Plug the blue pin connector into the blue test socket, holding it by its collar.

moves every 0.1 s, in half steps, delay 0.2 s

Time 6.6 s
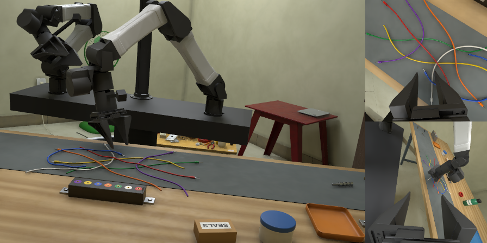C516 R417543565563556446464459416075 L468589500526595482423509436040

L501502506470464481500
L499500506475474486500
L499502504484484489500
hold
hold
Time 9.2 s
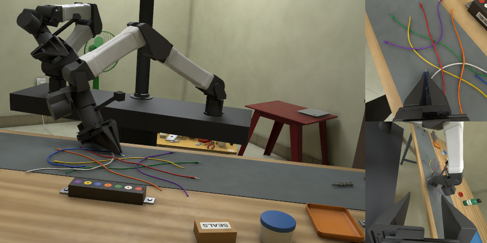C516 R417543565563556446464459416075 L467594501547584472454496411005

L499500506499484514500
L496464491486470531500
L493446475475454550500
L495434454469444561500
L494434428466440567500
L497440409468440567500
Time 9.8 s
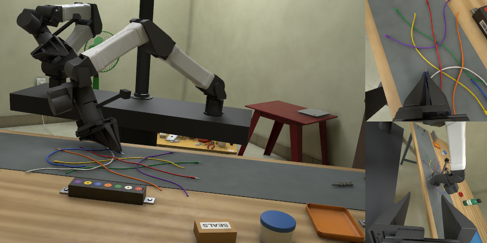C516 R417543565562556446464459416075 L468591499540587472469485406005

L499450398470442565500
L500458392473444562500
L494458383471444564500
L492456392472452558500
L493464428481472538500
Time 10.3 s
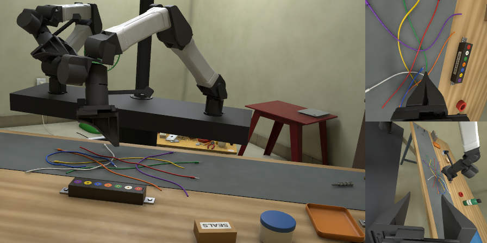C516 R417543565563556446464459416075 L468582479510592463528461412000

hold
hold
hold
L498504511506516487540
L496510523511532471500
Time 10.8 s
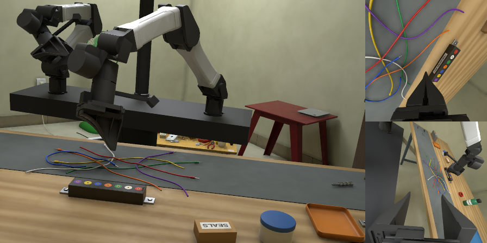C516 R417543565563556446464459416075 L467579466497589454554463425000

L496514531515548459500
L491520540517558450500
L493530548522564445500
L495532550526564444500
L498528545526566446500
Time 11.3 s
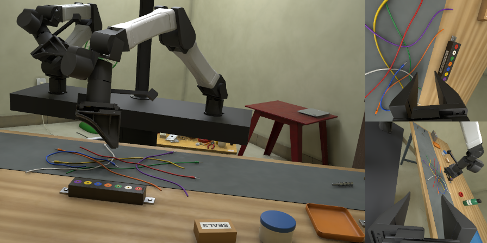C516 R417544565562556446464459416075 L467579471505592460524460412040

L499524537527566448500
L497524525524562453500
L495526517523554459500
L494524511518542466500
L493520505514532475500
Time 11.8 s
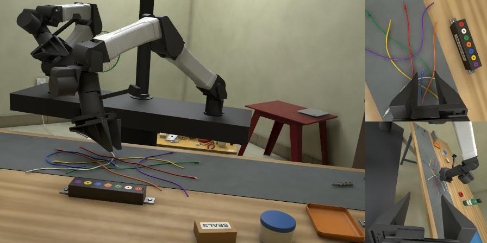C516 R417543565563556446464459416075 L467585481526592471463482409040

L494514501507520484500
hold
hold
L498506500501502496500
hold
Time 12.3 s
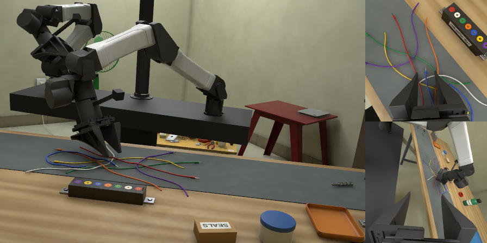C516 R417543565563556446464459416075 L466588482535590473442498418040

hold
L501520504502510498478
L503532507504516497500
L508534511506514497500
L501520506
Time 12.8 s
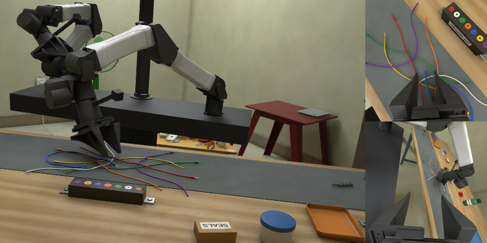C516 R417543565563556446464459416075 L466589482535590473441498419031

L496510503500504502500
L499512504
L499512504
hold
hold
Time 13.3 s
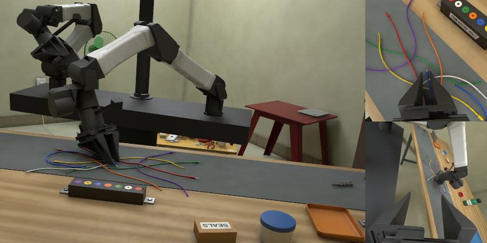C516 R417543565563556446464459416075 L467594483535589472437500423018

L493518503503502504500
L490524502501502506500
L493532503503500506500
L493538507505500507500
L492542510507500507500
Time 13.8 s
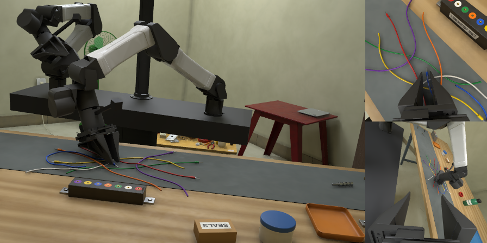C516 R417543565563556446464459416075 L467594483535589471436500423018

L492544510
L492542510507500507482
hold
hold
L497542515
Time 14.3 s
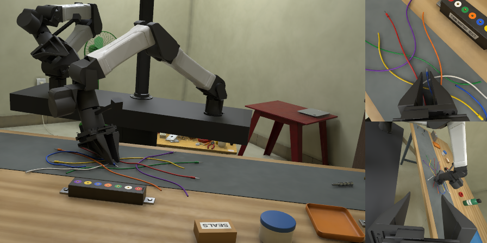C516 R417543565563556446464459416075 L467594482535589471437500423014

L497542515
hold
hold
L500508508506500501500
L500476500500500502500
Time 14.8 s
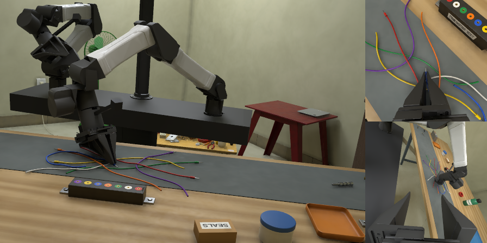C516 R417543565563556446464459416075 L466595482534589470437498423004

L500450490498492511500
L492428479495486519500
L490428478494486520500
L490444479
L494464489494496509500
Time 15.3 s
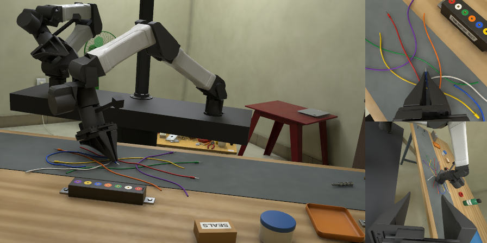C516 R417543565563556446464459416075 L467591482534590473439499421004

L497472493
hold
hold
L501480494489482518500
L500476488480464532500
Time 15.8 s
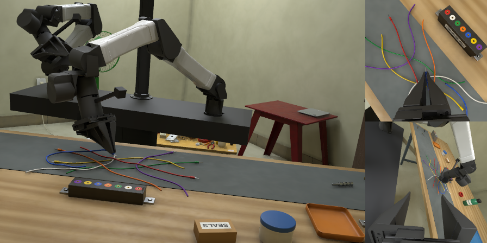C516 R417543565563556446464459416075 L466586480530591471442494419004

L502470477472448546500
L500466467469442553500
L500466455468438557500
L498466445470438559500
L500468433471440560500
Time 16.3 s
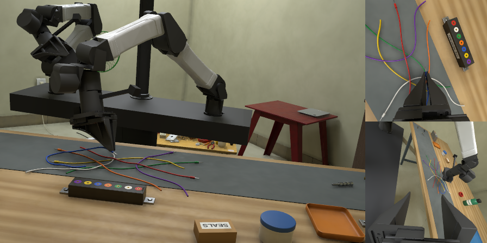C516 R417544565563556446464459416075 L466583476517592464470470409004

L500468427473442562500
L499468421473442564500
L497468419474444566500
L497468419476446568500
L498468423476448568500
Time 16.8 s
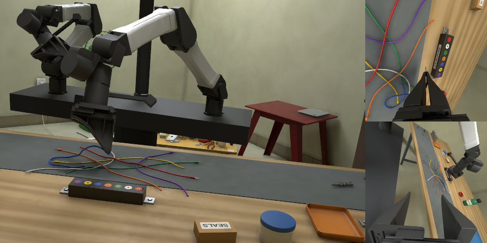C516 R417543565563556446464459416075 L465579462496585448533452419004

L499470431477450570500
L501474441477452572500
L504478457478458567500
L504480469481466561500
L505482481485474548500
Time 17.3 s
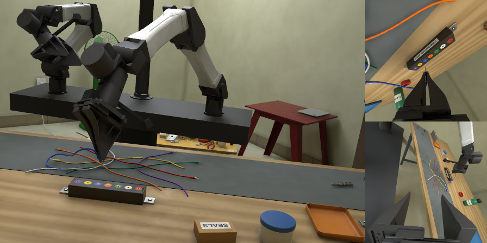C516 R417543565563556446464459416075 L464577445480568430582473450004

L506480489487482537500
L505480495490490522500
hold
hold
L503480495497498505500
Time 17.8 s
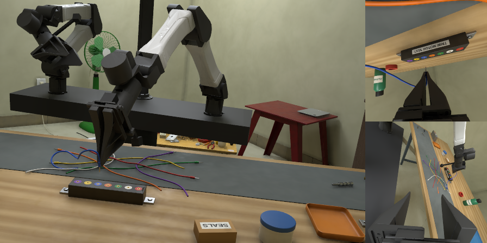C516 R417544565563556446464459416075 L465577442474553419595499469004

hold
hold
hold
hold
L502508498500500508500
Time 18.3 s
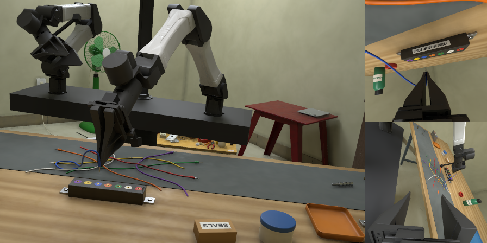C516 R417543565563556446464459416075 L465577442474553419595500470004

L500532500504500509500
L500540498
L502538498
L506540499
L509542502
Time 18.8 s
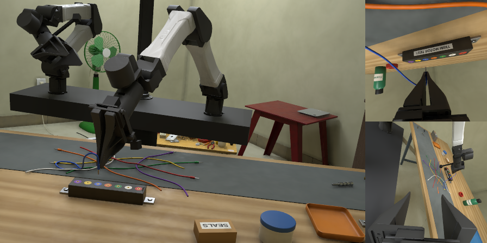C516 R417543565563556446464459416075 L464579442472552420595504469004

L509538504
hold
hold
hold
hold
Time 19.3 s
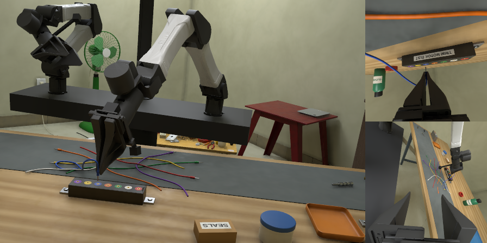C516 R417543565563556446464459416075 L464582441472552419595504469004

L509530504503502495500
L514540508504504491500
L514542508504504491500
L509536506
L509536506
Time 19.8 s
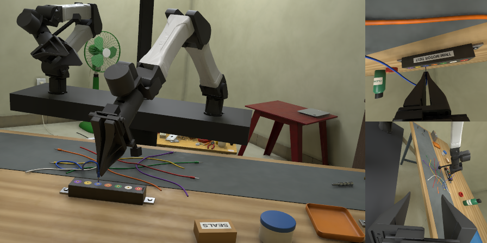C516 R417543565563556446464459416075 L465584442472553420595502468004

L509536506
L509536504506502497500
L509536502504502497500
L509538502
L509536502504500497500
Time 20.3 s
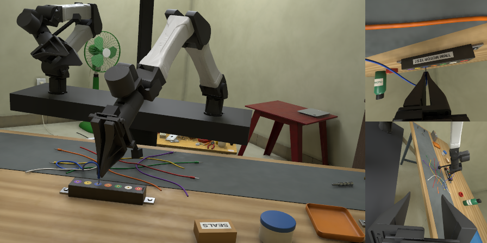C516 R417543565563556446464459416075 L465584441472552420594501467004

L509534502504500497500
L509534502502500498500
L508536500
L510538500
L514546510507498497500
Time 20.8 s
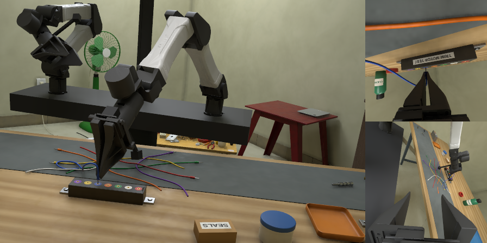C516 R417543565563556446464459416075 L464585441471551419594501467004

L518558521515498493500
L527582536524500487500
L534604549531502480500
L536608552533502480500
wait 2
L551670598558496473500
L567724638581494464500
L580738656600494457500
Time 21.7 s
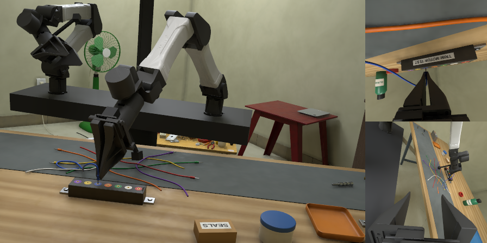C516 R417543565563556446464459416075 L465585441471552420594501466004

L588734665611496453500
L582724666613500452500
L579712658613500452500
L573700647610500455500
L566688636602500460500
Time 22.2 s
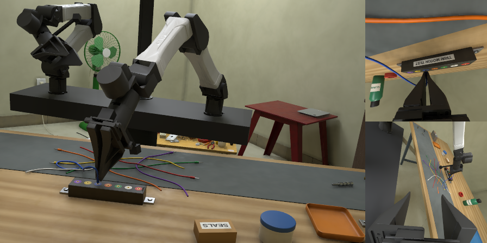C516 R417543565563556446464459416075 L465588441476566429595502470004

L556666614576500469500
L551652598553500478500
L564680624558500475500
L584720663579500465500
L608762716603502452500
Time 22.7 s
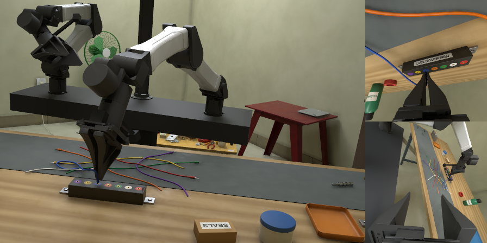C516 R417543565563556446464459416075 L465587441481579442595501470004

L631790760621502442500
L627784751618500445500
L612756717603500452500
L582696653575500465500
L552634592547500481500
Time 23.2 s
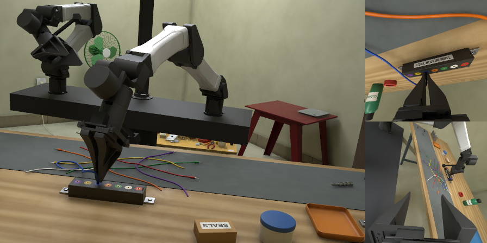C516 R417543565563556446464459416075 L465590442481580443595501470004

L533590555530500488500
L517544525515500495500
L501486496497500505500
L487432472480500512500
L485424466478500514500
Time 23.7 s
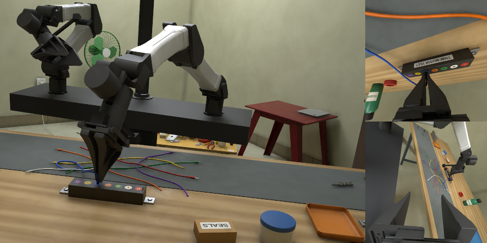C516 R417543565563556446464459416075 L464587441480578440595502470004

L487424466
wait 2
L493464487489500506500
L498496502498500502520
L505500505500500500500
hold
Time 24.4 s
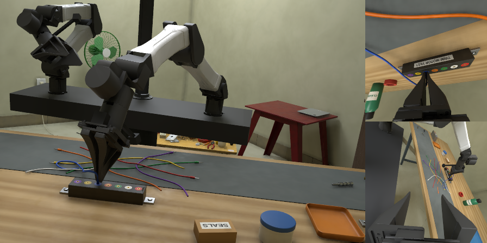C516 R417543565563556446464459416075 L464587441479577440595503470004

L499500506
L500498508
L503490514
L502478524
L512454541
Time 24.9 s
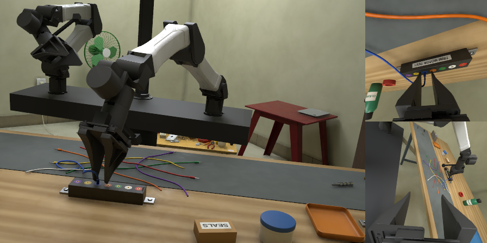C516 R417543565563556446464459416075 L465587441480576439596502471024

L515428556
L516400564
L513390559
L508418541
hold
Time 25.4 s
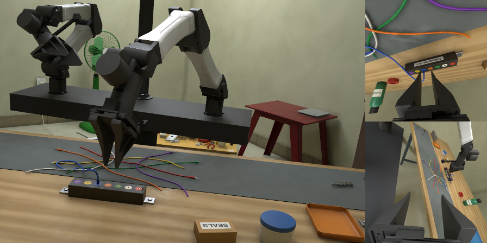C516 R417543565563556446464459416075 L469578450480578441595502470024

L499494514502500502500
L496504513
hold
hold
hold
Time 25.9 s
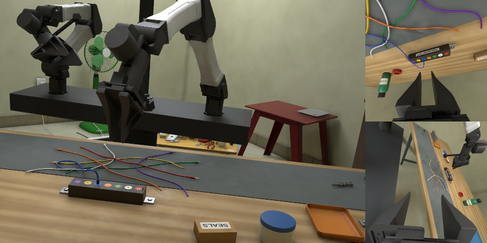C516 R417543565563556446464459416075 L470568454479576439595503470024

hold
hold
hold
hold
hold
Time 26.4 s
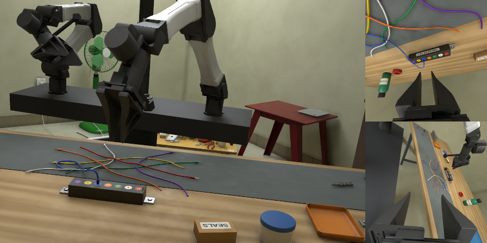C516 R417543565563556446464459416075 L470568454479576439595503470024

hold
hold
hold
hold
hold
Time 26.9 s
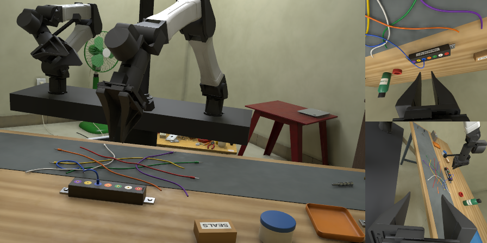C516 R417543565563556446464459416075 L470568454479576439595503470024

done
